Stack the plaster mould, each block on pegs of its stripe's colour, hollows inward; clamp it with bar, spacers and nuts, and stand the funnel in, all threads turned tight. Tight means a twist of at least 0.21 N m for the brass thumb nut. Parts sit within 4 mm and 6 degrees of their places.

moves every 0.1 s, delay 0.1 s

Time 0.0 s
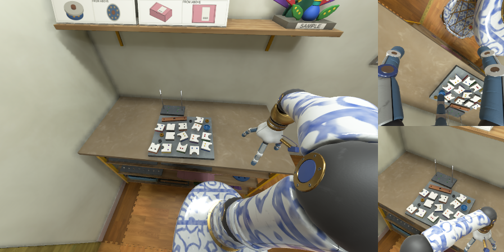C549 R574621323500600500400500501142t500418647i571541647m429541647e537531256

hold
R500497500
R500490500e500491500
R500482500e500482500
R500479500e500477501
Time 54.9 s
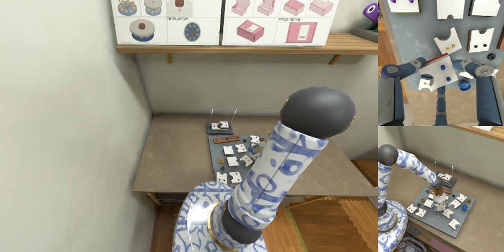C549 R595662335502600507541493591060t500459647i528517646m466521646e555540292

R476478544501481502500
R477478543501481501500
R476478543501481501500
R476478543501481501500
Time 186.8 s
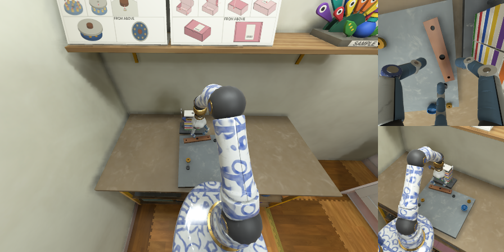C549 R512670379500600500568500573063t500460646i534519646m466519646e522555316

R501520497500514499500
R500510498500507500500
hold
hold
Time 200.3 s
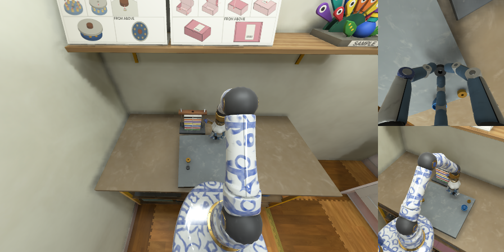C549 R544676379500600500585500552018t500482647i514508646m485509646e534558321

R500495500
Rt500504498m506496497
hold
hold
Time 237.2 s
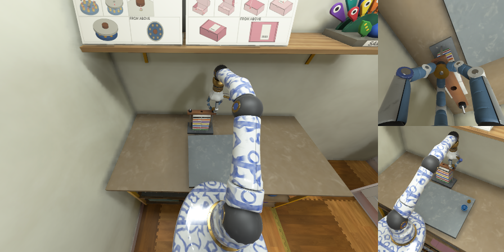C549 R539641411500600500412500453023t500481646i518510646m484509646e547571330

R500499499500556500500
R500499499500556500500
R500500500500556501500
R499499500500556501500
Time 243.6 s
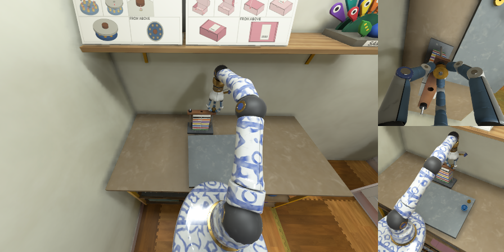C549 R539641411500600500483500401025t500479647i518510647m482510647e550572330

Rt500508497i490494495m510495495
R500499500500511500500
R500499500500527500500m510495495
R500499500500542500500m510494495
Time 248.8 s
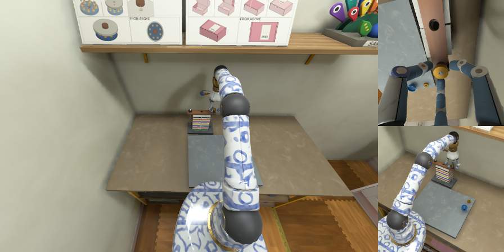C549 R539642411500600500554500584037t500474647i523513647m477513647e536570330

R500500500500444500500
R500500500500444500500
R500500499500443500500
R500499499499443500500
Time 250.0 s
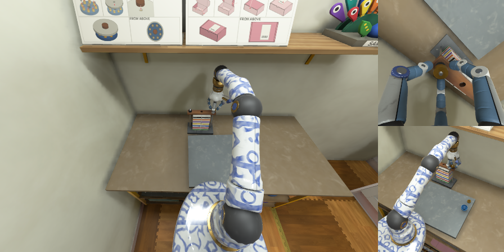C549 R539642411500600500406500465037t500474647i523513647m477513647e546571330

R500500500500443500500
R500500500500446500500t500505500i495498500m505497500
R501500500500452500500i491495500
R500500500500464500500t500505500i495498500m505497500
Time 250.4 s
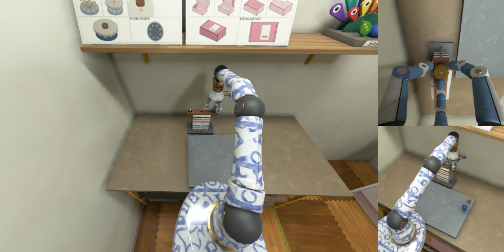C549 R539642411500600500460500408032t500476647i521512647m479512647e549572330

R500500500500482500500t500505500i495497500m505497500
Rt500505500i499499500m501500500
Rt500503498i494496497m507497497
Rt500507496i488492494m513494494
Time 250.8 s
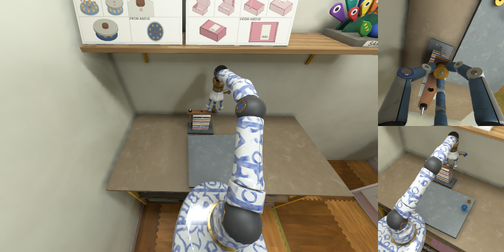C549 R539642411500600500483500401026t500480647i518511648m481510648e551573331

R500500499500508500500t500511494i483490491m518492491
R500499500500524500500i484490491m517492491
R500499500500539500500m516493492
R501499500500549500500m515493492
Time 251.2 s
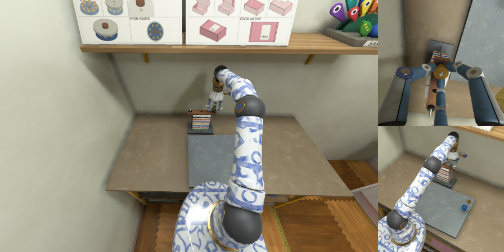C549 R539642411500600500461500408023t500480646i517509647m483509646e550572330

R501499500500555500500i484492491
R500499500500557500500
R500499499501556500500
R500499499501557500500
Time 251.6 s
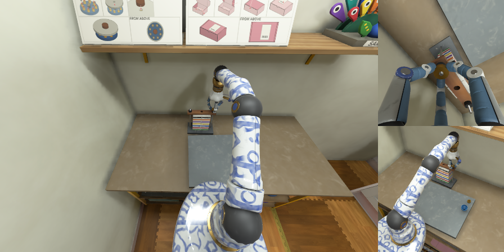C549 R539642411500600500407500463023t500481646i517509647m483510646e547572330

R500499499500556500500
R500499500500556500500
R500499500500556500500
R500499499500557500500
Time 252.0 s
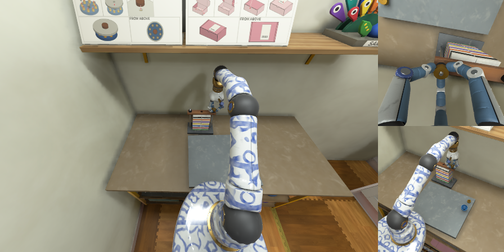C549 R539642411500600500410500543023t500481646i517509646m483510646e543570330

R500499500500557501500
R500499500501556501500
R500499500501556500500
R500499500500557500500i483493492m514492493
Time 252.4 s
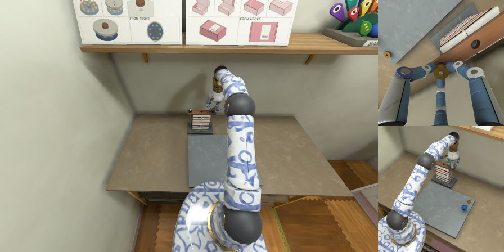C549 R539642411500600500471500596023t500480646i517509646m483510646e540570330

R500499500500557500500
R500499500500556500500
R500499500500557500500
R500499500500557500500
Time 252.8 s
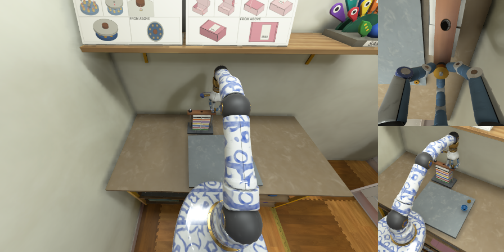C549 R539642411500600500551500586023t500480646i517510646m483509646e537570330

R500499500501557500500
R500499500501556500500
R500499500500556500500
R500499500500556500500
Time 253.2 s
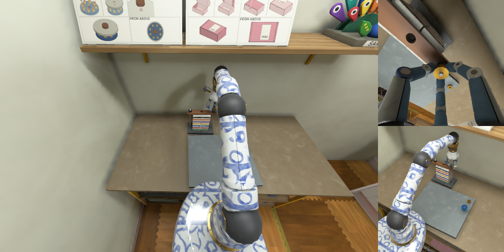C549 R539642411500600500598500520023t500480646i517510647m482509646e533570330

R500499500500556500500
R500499500501557500500
R500499500501556500500
R500499500500556500500
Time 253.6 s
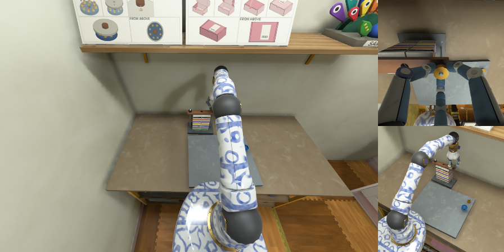C549 R539642411500600500581500441023t500481646i517510647m482509646e530571330

R500499500500554500500t500506498i490495496m508496496
R500499500500549500500t500501500i499500500m501499500
R500499499500537500500t500499500i501500500m499500500
R500499499500519500500t500498500i501501500m499500500
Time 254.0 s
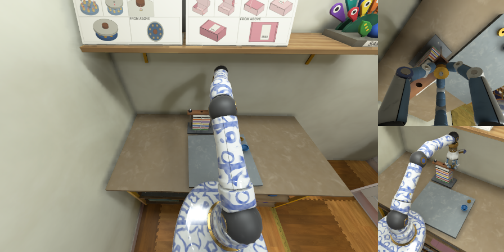C549 R539642411500600500520500402025t500480646i518510647m482510647e527572331

Rt500498499i501501499m498501499
Rt500498499i502502499m498501499
Rt500496500i504503500m496503500
R500500500i504502500
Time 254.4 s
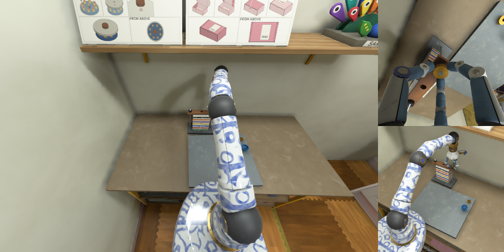C549 R539642411500600500510500400030t500477646i520512646m480511646e526572331

R500497500
R500488500
R505481497500497500500t500499500m499501500
R518480490500489500500
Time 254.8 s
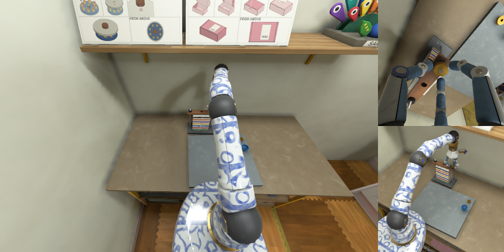C549 R539639411500600500511500401037t500474646i523513647m477513647e527572331

R531485482500482500500
R540492476500476500500
R544501474500472500500
R544509475499471500500
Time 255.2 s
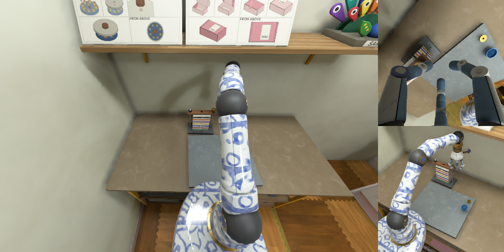C549 R553634403500600500539500408038t500473646i523513647m477513647e531563325

R541515476499471499500
R537523478500472499500
R533530480500471500500
R530536483500471500500
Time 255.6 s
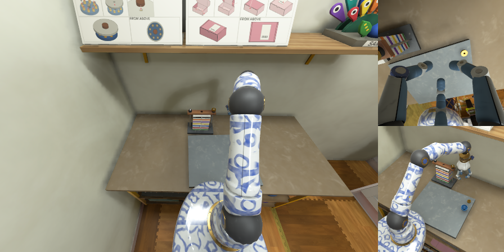C549 R570642393500600500573500432038t500473646i523513647m476513647e539558321

R529542484500471499500
R527543484500471499500
R527544484500471500500e526510504
R526543485500473500500e527512504
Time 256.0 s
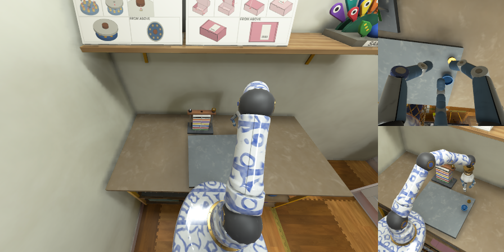C549 R582660386500600500595500469038t500473646i523513647m476513647e547560322

R524538486500475500500
R517528489500481500500
R511518493500488500500
R505508497
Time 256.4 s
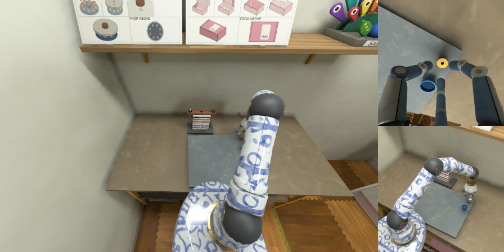C549 R591674381500600500600500500038t500473646i523513647m476513647e557564323

R501502499500499499500
hold
R500500500500500500500
hold
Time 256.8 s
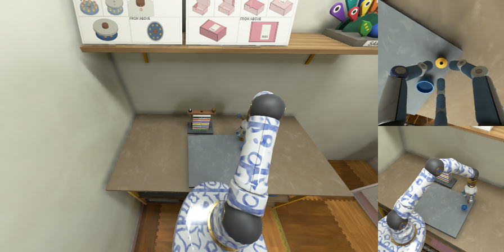C549 R591675381500600500600500503038t500473646i523513647m476513647e558565323

hold
R499506500
R500513500
R500517500
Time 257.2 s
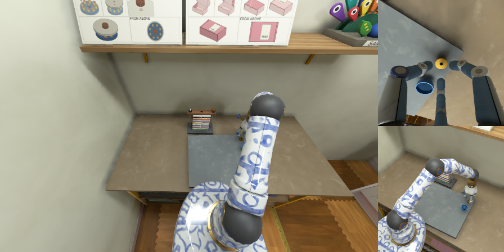C549 R591677381500600500600500503038t500473646i523513647m476513647e558566324

R500517501
R500515500
R500512500
R500507500
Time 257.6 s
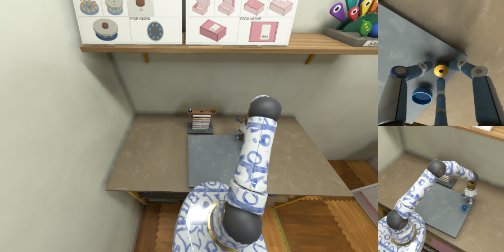C549 R591684381500600500600500503038t500473646i523513647m476513647e559570326

hold
hold
Rt500504500i496498500m504498500
hold
Rt500504500i496498500m504498500
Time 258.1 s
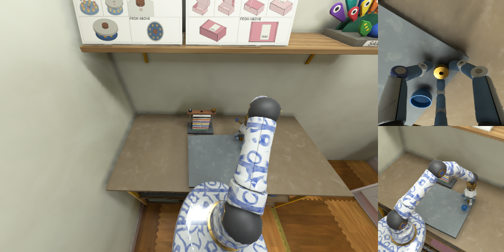C549 R591685381500600500600500503035t500475646i522512647m478513647e560571327

Rt500504500i496498500m504498500
Rt500504500i496498500m504498500
Rt500504500m505498500
R500501500t500501499i497498498m504498498
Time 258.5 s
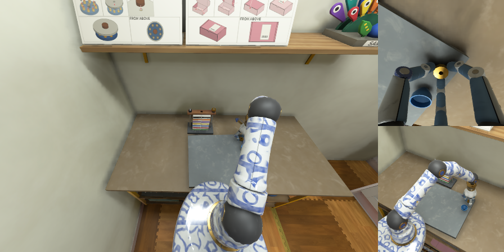C549 R591685381500600500600500503027t500479646i518511647m480511647e560571327

Rt500504498i492496496m508496496
Rt500507496i489494494m511494494
hold
R500497500m509495496
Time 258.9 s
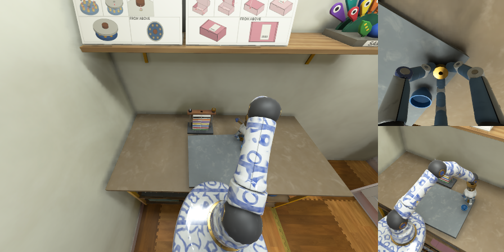C549 R591685381500600500600500503024t500480646i517510646m482510646e560571327

R500491500i491495496
R500483500
R500478499i491494496
R500477500
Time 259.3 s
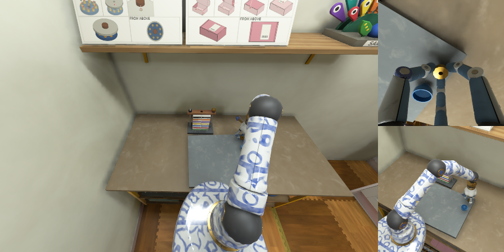C549 R591681381500600500600500503024t500480645i517510646m482510646e559569326

R500482500
R500488500
R500495499500500500500
R500499500
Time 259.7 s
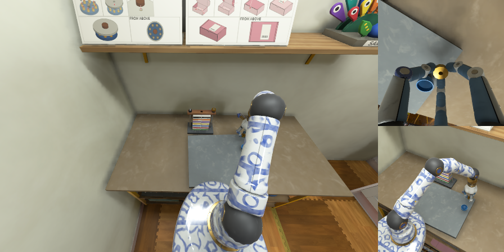C549 R591674381500600500600500503024t500480645i517510646m482510646e558565323

hold
hold
R495493501500491500500
R490486503500481500500
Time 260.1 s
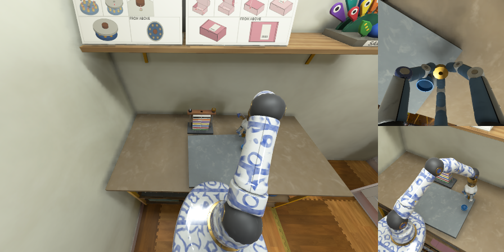C549 R591674381500600500600500504024t500480645i517510646m482510646e558565323

R486480504500475500500
R484479505500472500500
R484478505500471500500m509494496
R484478505500470500500
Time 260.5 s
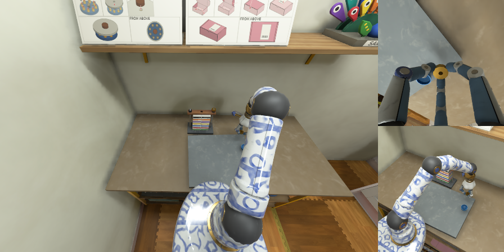C549 R585666383500600500591500541024t500480646i517510646m482510646e557561320

R483478505499471500500
R483479506499471500500
R484479505500471500500
R485479505500471500500
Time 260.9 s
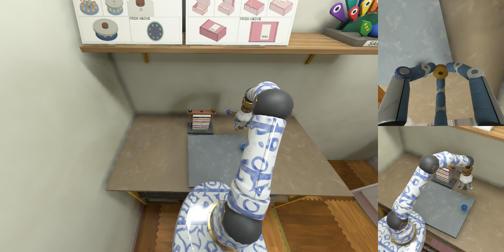C549 R578657385500600500565500576024t500480646i517509646m482510646e555557317

R484478505500471500500
R483479505499471500500
R483479505499472500500
R484481505500472501500
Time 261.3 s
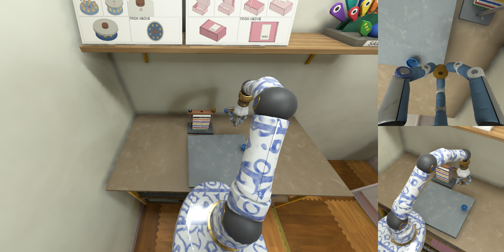C549 R571648387501600500528500596024t500480646i517509646m482510646e554554314

R483481506500471501500
R482483505500471500500
R480485506500471500500
R480487506500471500500
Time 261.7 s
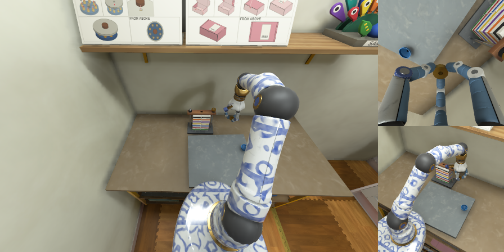C549 R564640389500600500485500599024t500480646i517509646m482510646e553552312

R479489507500471500500
R479490507500471500500
R477492507499471500500
R477494507500472500500
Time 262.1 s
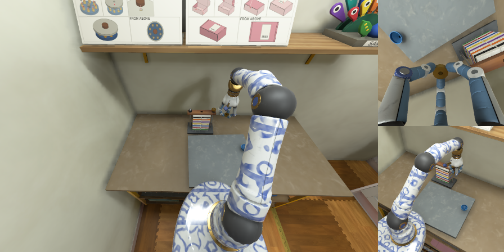C549 R555635392500600500445500584024t500480646i517509646m482510646e552552313

R476496507500472500500i492494496m508494496
R476496507500472500500
R474498508500471500500
R474500508500471500500
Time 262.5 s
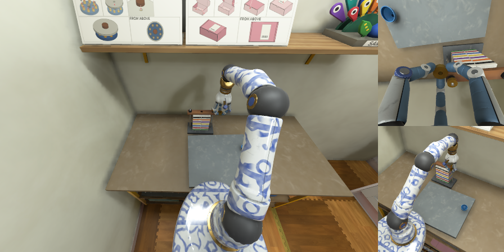C549 R544634395500600500416500554024t500480646i517509646m482509646e550554315

R474500508500471500500
R475500509500471500500
R474500508500471500500
R474500508500471500500
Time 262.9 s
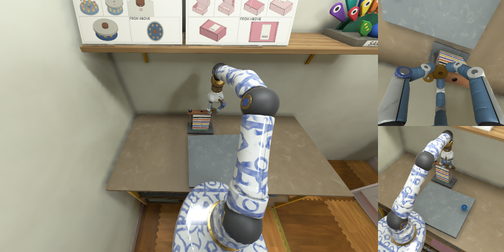C549 R533634399500600500401500513024t500480646i517509646m482509646e547557319

R474499508501471500500
R474500508500471500500
R473500508500471500500
R474500508500472500500
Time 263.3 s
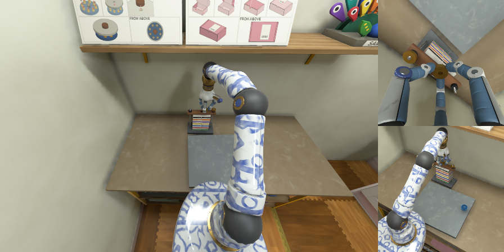C549 R521634402500600500406500465024t500480646i517509646m482509646e543563325

R474499508500471500500
R475499508500471500500
R474500508500471500500
R474500508501472500500
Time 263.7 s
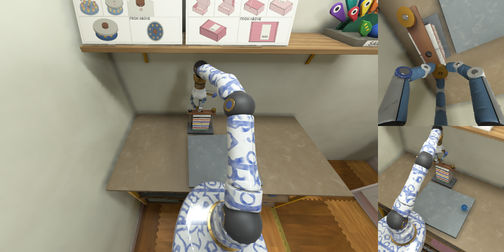C549 R511634406500600500426500433024t500480646i517509646m482509646e539567328

R474500508501471500500
R475500508500472500500t500508497i493493496
R477500507500474500500
R481500506500479500500
